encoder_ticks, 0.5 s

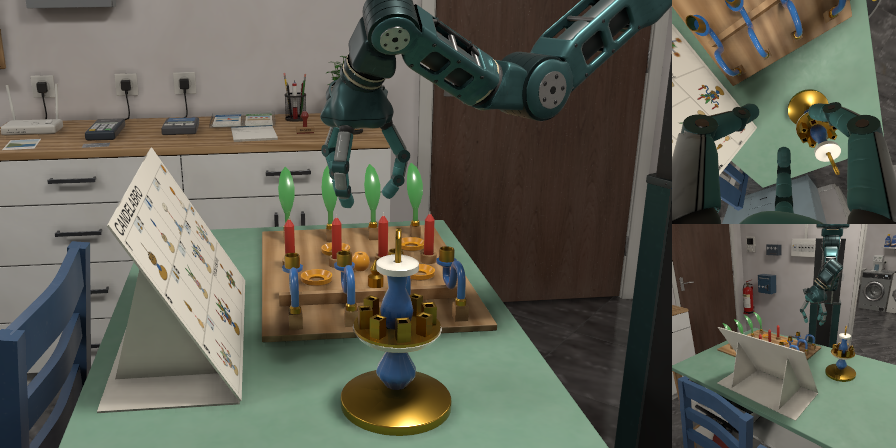R joints 0 50 70 -40 -109 -115, 619 -63 264, 0 4 -100, -13 99 4, 68, tips 0 -42 152, 36 21 152, -37 21 152. Torso joints 833. Base. Camera 1166 828 571, -47 -82 -32, -87 50 -1
2049,2619,2844,1592,811,744,68,0,-42,152,36,21,152,-37,21,152,833,0,0,2048

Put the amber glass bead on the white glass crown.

2191,2535,2931,1612,828,694,68,0,-42,152,36,21,152,-37,21,152,833,0,0,2048
